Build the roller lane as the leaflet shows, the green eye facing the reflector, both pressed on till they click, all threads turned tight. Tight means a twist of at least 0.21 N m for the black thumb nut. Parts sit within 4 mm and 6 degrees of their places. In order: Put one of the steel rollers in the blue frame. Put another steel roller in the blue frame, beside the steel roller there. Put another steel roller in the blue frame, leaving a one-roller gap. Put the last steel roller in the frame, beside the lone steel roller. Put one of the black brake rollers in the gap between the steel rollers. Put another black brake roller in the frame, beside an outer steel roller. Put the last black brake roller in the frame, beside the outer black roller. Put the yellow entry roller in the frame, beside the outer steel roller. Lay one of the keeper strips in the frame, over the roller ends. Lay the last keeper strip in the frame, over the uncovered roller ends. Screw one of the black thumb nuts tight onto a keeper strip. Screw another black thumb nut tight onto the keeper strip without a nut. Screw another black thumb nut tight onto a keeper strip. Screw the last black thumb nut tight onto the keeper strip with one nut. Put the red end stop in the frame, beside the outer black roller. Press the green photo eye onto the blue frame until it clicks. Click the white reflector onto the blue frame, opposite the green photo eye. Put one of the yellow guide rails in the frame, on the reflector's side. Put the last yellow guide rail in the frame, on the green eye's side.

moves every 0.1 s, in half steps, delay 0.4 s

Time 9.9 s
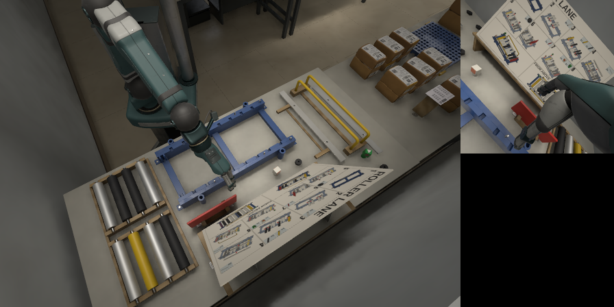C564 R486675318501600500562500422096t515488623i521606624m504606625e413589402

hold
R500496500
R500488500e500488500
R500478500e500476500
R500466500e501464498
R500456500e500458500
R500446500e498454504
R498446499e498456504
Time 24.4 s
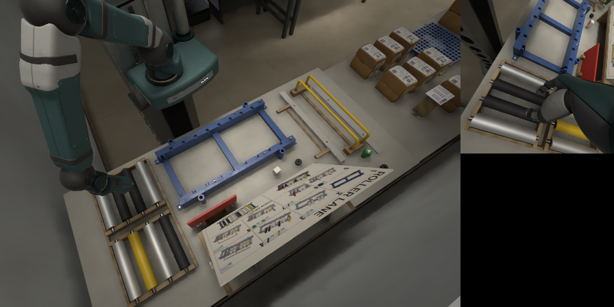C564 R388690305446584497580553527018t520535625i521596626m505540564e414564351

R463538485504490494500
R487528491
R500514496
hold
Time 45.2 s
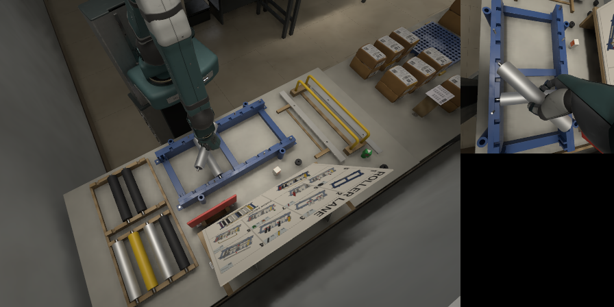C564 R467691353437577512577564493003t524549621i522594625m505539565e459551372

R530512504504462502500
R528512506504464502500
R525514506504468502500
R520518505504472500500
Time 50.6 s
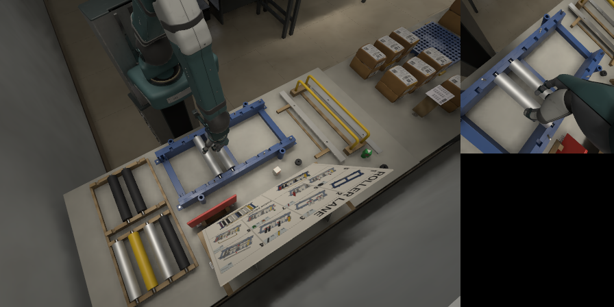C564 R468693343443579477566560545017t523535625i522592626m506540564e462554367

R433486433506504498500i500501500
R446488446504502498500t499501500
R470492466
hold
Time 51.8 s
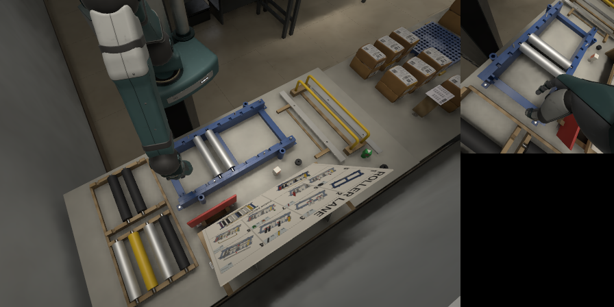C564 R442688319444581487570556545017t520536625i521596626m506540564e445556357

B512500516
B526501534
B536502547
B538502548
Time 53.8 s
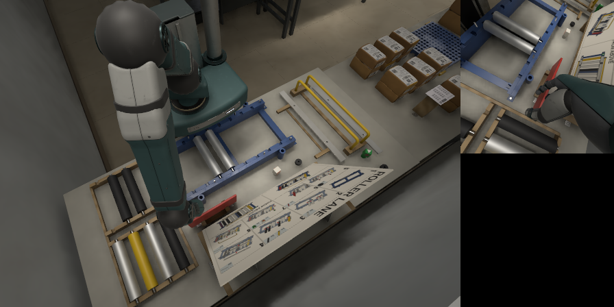C564 R453688287442581496576556534017t520536625i521596626m506540564e461556325

hold
hold
R478504483
R452510460502502498500
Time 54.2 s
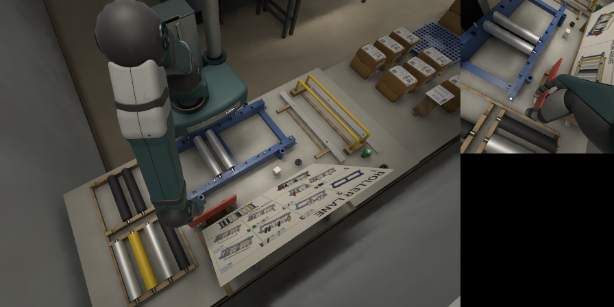C564 R453688288442581496576556534017t520536625i521596626m506540564e461556325

R426516437505502497500
R413520423505502495500
R403522417505500495500
R401522416503496493500
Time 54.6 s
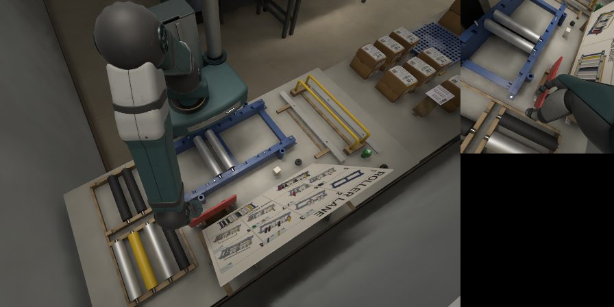C564 R449689284443582496576555534017t520536625i521596626m506540564e459558323

R400522414503494493500
R400522412503492493500
R400522414503490493500
R405522415501490494500
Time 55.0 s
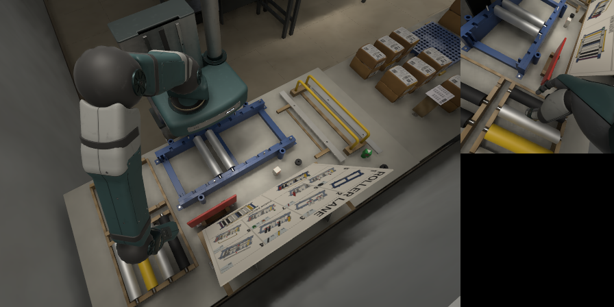C564 R429693268446584499578550536017t520536625i521596626m506540564e447569312

R418522428501490494500
R438524444501492496500
R465526465500494498500
R488524484
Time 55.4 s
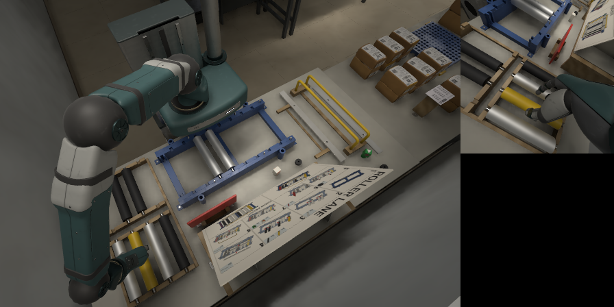C564 R408698250451587498579545542017t520536625i521596626m506540564e435587304

R501514496
hold
hold
hold
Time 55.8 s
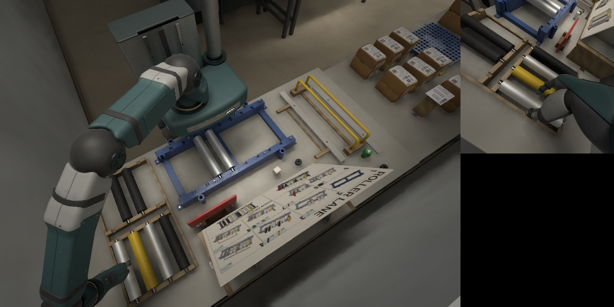C564 R398703243453588497578543545017t520536625i521596626m506540564e430601300

R506520499
R510540498
R510552498
R503552497
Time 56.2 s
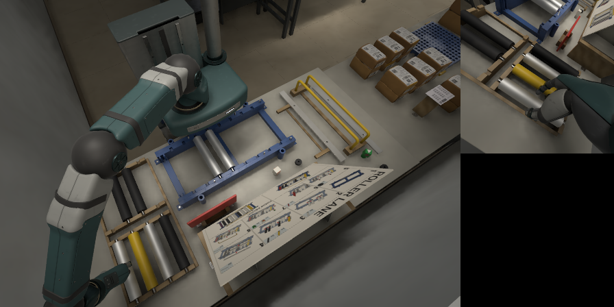C564 R399704243453588497578543545017t520536625i521596626m506540564e430601300

R498540498
R496526499
R496512499i500501499
hold
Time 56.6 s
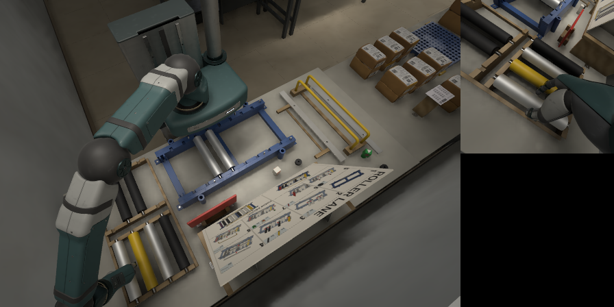C564 R400713242453588497578543545017t520536625i521596626m506540564e430608298

hold
Ri500503500
Rt501512496i500502500m499500501
Rt502518494i500490500
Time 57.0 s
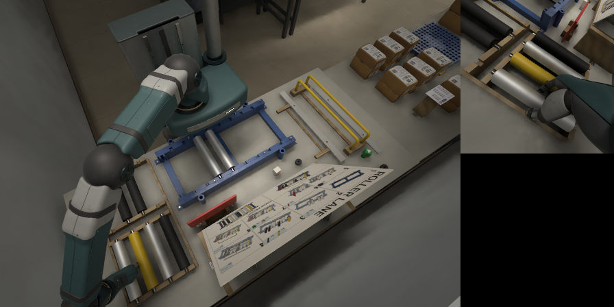C564 R400717242453588497578543545016t520536625i521595625m506540564e430612298

Ri500484501
Rt502521490
Rt502524488m501499499
Rt502525488m502499498
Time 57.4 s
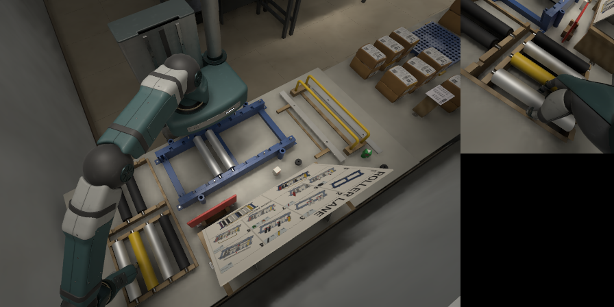C564 R399717242453588497578543545009t521542623i521593625m505540564e430611298

Rm502499497
Rt504523488i500489500m502499496
Rt504521489i500487500m500500497
hold
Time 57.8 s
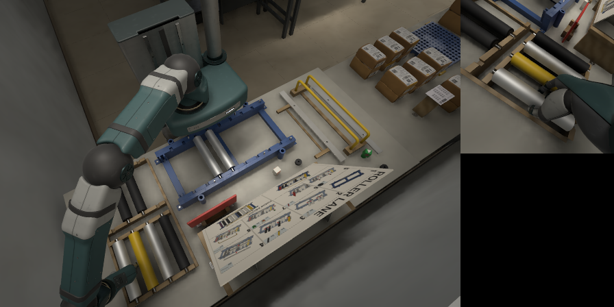C564 R399716242453588496578543546006t521544623i521590626m506540565e430611298

hold
hold
R504488501
R504470501
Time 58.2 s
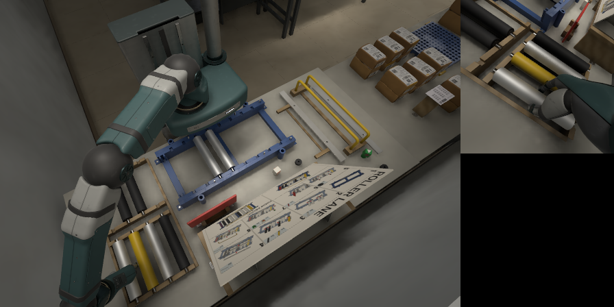C564 R399716242453588496578543545005t522546622i521592626m506540561e430611298

R505444505500504502500t504520489m499501504
R507424515500506502500t505518490i499484500m498502507
R520424541501514504500t504516492i500482501m498502509
R531434565501524506500t502515492m499502507
R539444579500530508500m500501503
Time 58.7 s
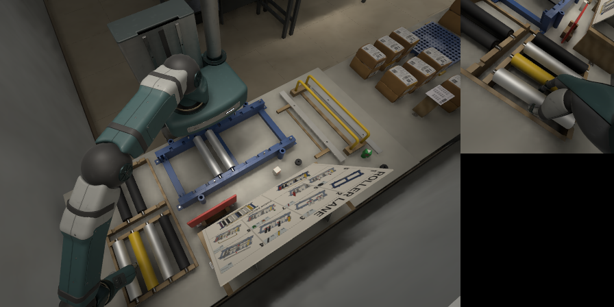C564 R400713242453588497578543545004t522548622i521595625m506540561e430606298

R540448583500532508500t499515492m502500496
R538450586502532508500
R536450584502532508500
R533456574501528506500
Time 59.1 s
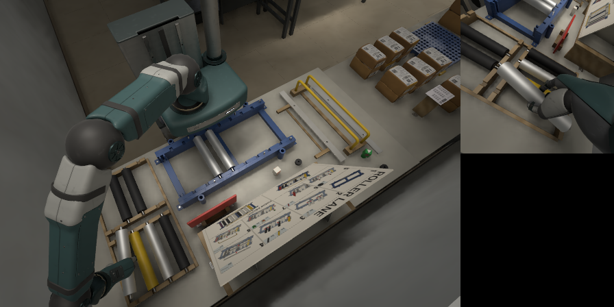C564 R404699251449586502581547535004t526549621i521596625m504542570e434585305

R529462563501524506500
R517478537
R503490514502506502500
R498498500502502500500
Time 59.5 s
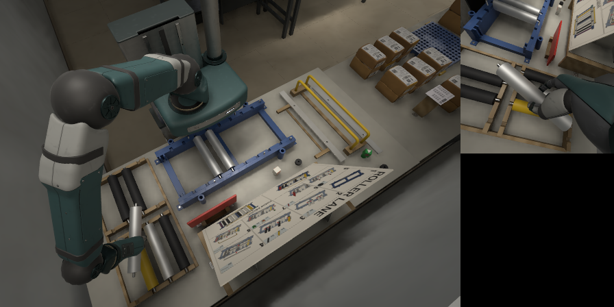C564 R412689269446583513584552516004t524550621i521596625m506542566e438568316

hold
hold
B495500504
B488500510
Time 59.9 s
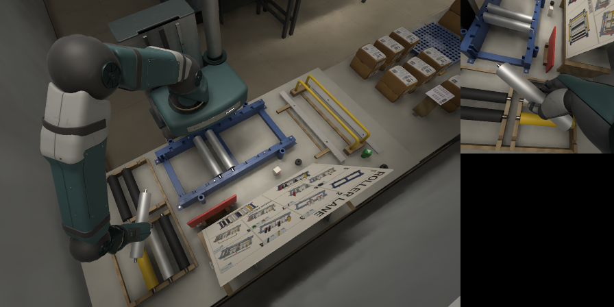C564 R415685276445582518584554509004t524550621i521596625m506541566e440564319

B478500519
B469499527
B460499535
B453498541
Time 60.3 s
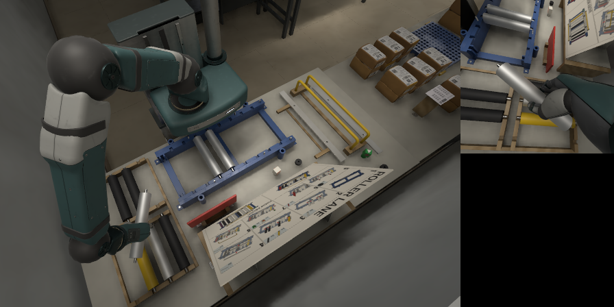C564 R415685276445582518584554510004t524550621i521596625m506541566e439565321

R498498502 B446498546
B440497551
B435497554
B432496557
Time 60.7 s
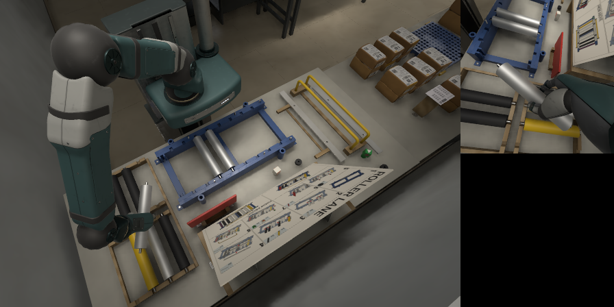C564 R417685285444582514583554516004t524550621i521596625m506541566e437565333

R498498500 B429496559
R500498500 B427496560
B427496560
B427496560
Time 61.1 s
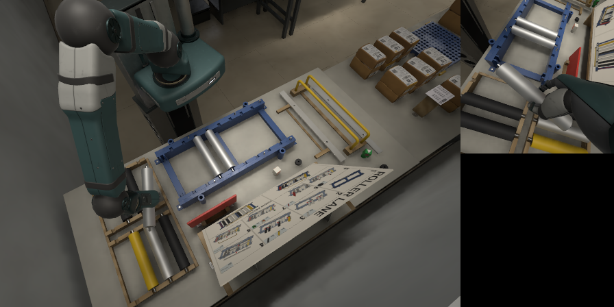C564 R418685302443582505579554528004t524550621i521596625m506541566e431564352

B429496559
B433496556
B437496552
B443497546
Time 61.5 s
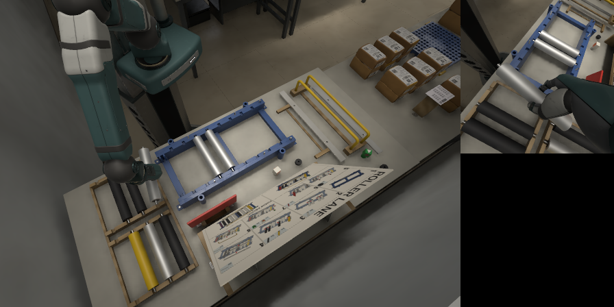C564 R417685322443582495573554542004t524550621i521596625m506541566e420564374

B449498540
B456498536
B464498530
R498498499 B473499522
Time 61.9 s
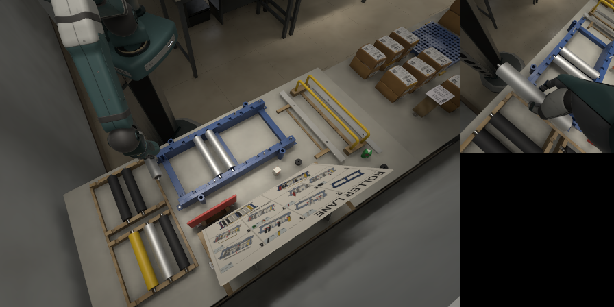C564 R412685340444582486565554553004t524550621i521596625m506541566e407564391

B482499513
R499500497 B491499507
B501499504
B511499503
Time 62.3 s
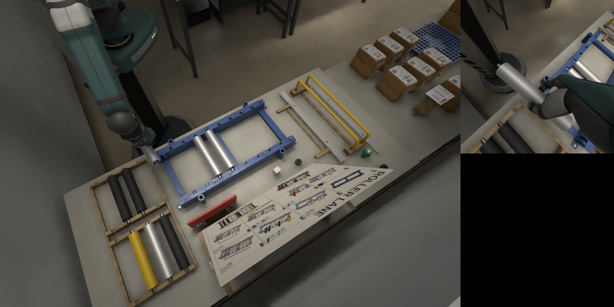C564 R407685350446582480559554560004t524550621i521596625m506541566e398564400

B522499506
B531500510
B540500514
B549500515
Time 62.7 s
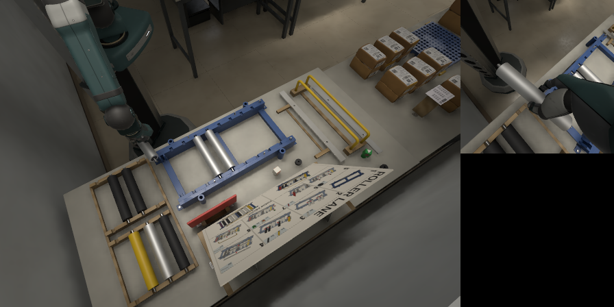C564 R406685352446582479559554560004t524550621i521596625m506541566e398564400

B556500515
B562501517
B566501517
B570501517
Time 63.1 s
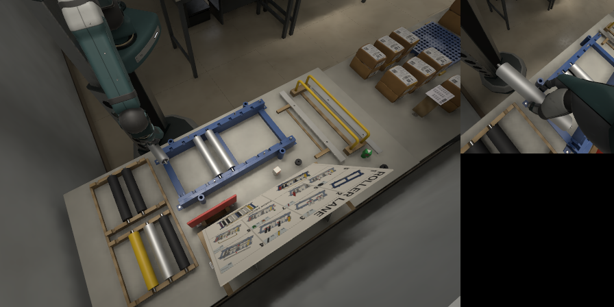C564 R421685348447582478558554561004t524550621i521596625m506541566e414564396

B572501516
B572502517
B570502516
B567502515
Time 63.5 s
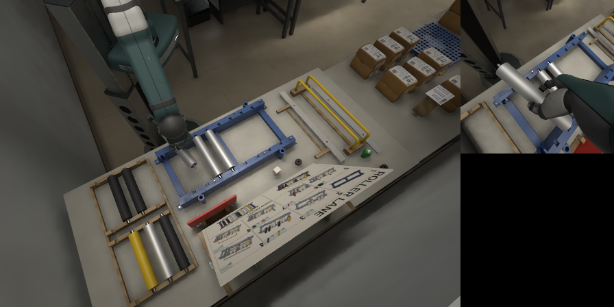C564 R450685342447582477555554564004t524550621i521596625m506541566e443564390

B563502512
B557501511
B550501508
B542501508
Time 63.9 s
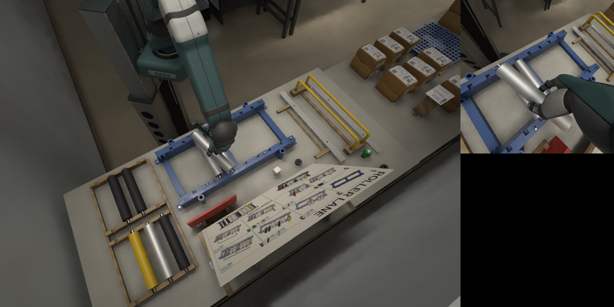C564 R484685337448582474552554566004t524550621i521596625m506541566e474564384

B533501507
B523501503
B513501500
hold
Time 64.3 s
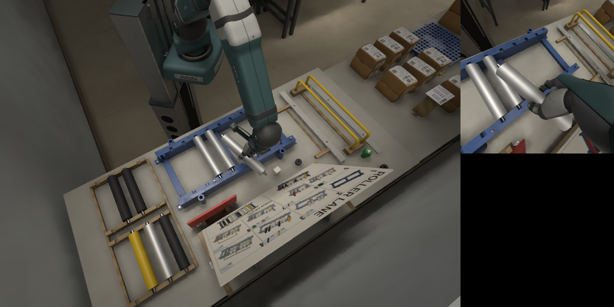C564 R510685334449582473550554568004t524550621i521596625m506541566e497564381

hold
hold
R498498499
hold
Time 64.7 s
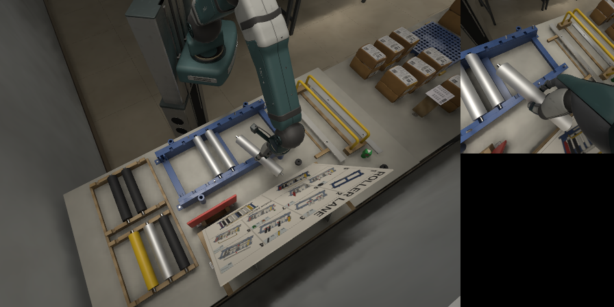C564 R520685333450582472549554568004t524550621i521596625m506541566e504564380

hold
hold
R490506525499506502500
R481514552497512500500
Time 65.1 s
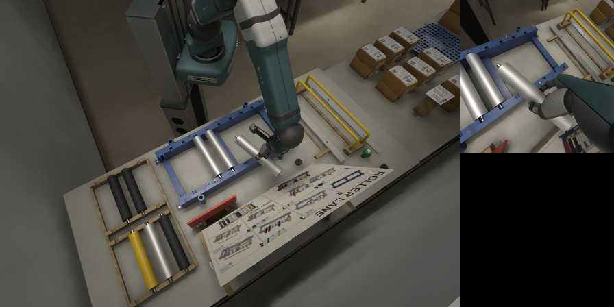C564 R519685333450582472550554568004t524550621i521596625m506541566e503564380

R468520578494518501500
R463524588494520501500
R458528595496522502500
R459528593496522502500
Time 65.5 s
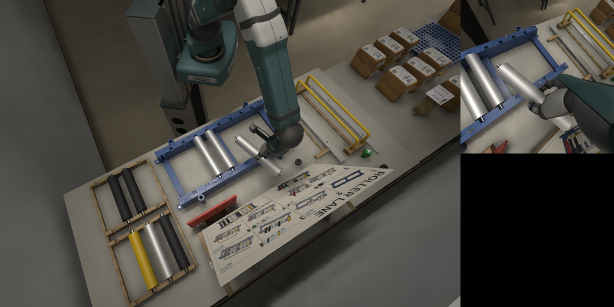C564 R518686336449581473551554566004t524550621i521596625m506541566e503563382

R464530582496520502500
R470530564497516500500
R481528538
R491522513500504500500
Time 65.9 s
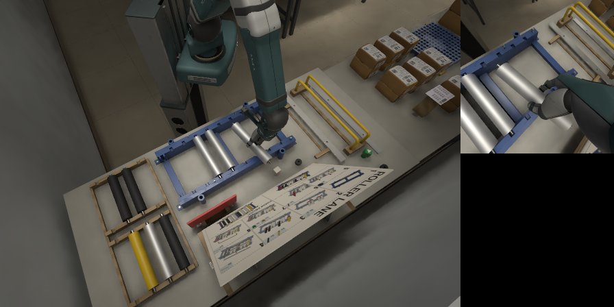C564 R510692355444580477559558556004t524550621i521596625m506541566e501558388

R496512502
R497504498
hold
hold
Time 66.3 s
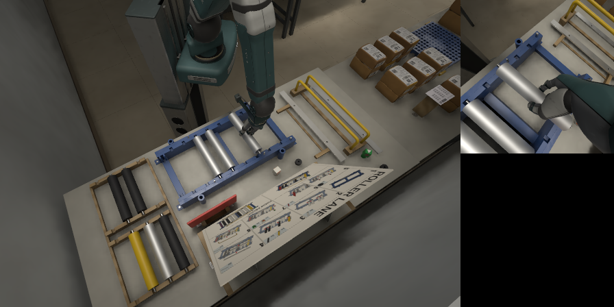C564 R505698367441579480564560549004t524550621i521596625m506541566e502558387

hold
hold
hold
R498498499
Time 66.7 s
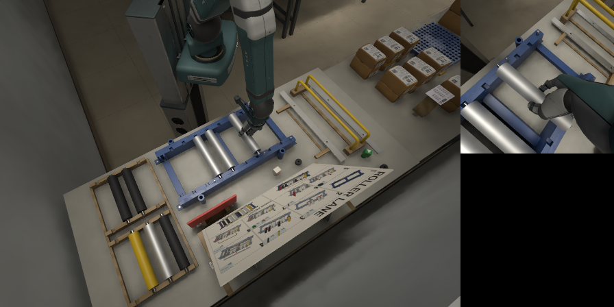C564 R505699366441579481564560548004t524550621i521596625m506541566e502559387

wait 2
R494512501498502499500
R493526503495502497500
R493532503
R496528502
R498522499
R500516500
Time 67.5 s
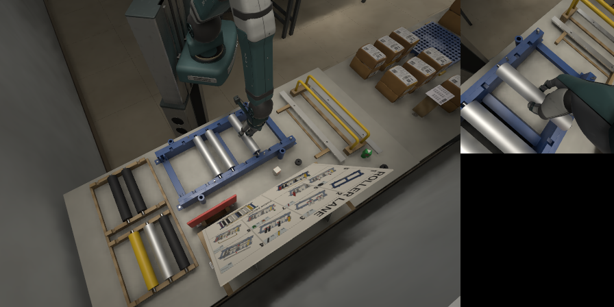C564 R504702367442579480565560547004t524550621i521596625m506541566e503560385

R498510499
hold
hold
hold
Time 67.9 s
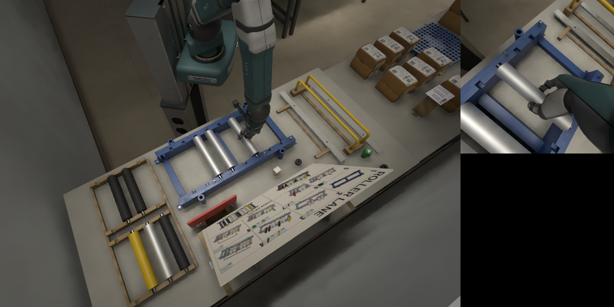C564 R504707367442579479565560546004t524550621i521596625m506541566e505564382

Rt499478506i499500501m499498497
Rt498464507m498497495
Rt498461506i499498501m497496495
R498500499t499487501i499495501m499499499
Rt500508499i500492501m501501502
Rt500515499i501490501m502502503
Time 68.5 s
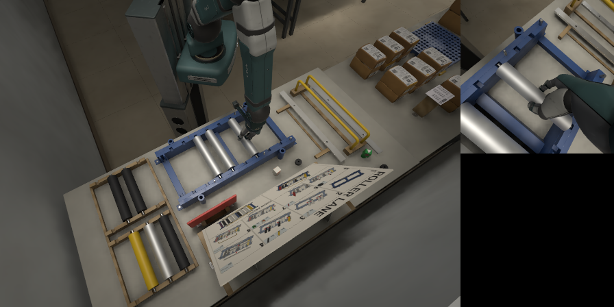C564 R504708367442579479565560546013t524541624i521598625m506540564e505564381

Rt500511499
Rt500506499i501491500m501501501
Ri501490500m500502501
Rm500502502
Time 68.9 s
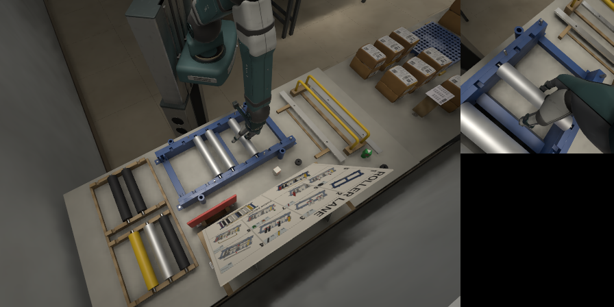C564 R504708367442579480565560546031t522522627i521597625m505539562e505565381

Ri500491501
Ri498492502
Ri497492503m499500502
Rm499499501
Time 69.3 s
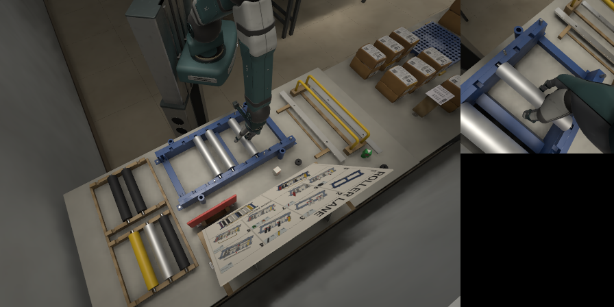C564 R504708367442579479565560546022t522531626i522595625m506541563e505565381

Ri498493502m499498500
Ri499493501m500498498
R500498500i500497500m501498497
R505490506500498500500i502503498m502499496
